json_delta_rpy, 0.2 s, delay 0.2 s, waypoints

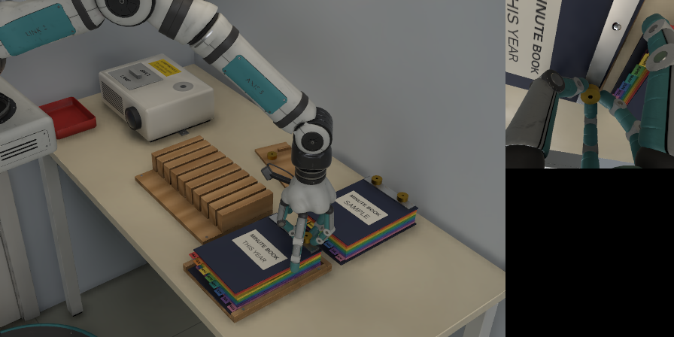R 500 -467 824, 0 0 -100, 77 -64 0, 18, tips 0 -16 145, 89 -29 145, 11 14 146, -9 15 146, -89 -29 145. Base. Camera -312 -1234 1756, 54 62 -57, 76 -65 1

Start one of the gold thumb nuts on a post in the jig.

{"arm": {"position": {"x": -0.7, "y": 1.5, "z": 0.0}, "rotation": {"roll": -0.3, "pitch": 0.3, "yaw": -48.8}, "grip": 0.03, "thumb": {"thumb_x": 0.0, "thumb_y": 14.2, "thumb_z": -8.6}, "index": {"index_x": 0.2, "index_y": -0.2, "index_z": -0.3}, "middle": {"middle_x": -11.0, "middle_y": -11.6, "middle_z": -8.7}, "ring": {"ring_x": 9.4, "ring_y": -13.3, "ring_z": -8.9}, "little": {"little_x": -0.5, "little_y": -0.1, "little_z": -0.3}}, "base": {"forward": -0.2, "left": 0.1, "turn_left": 0.0}}
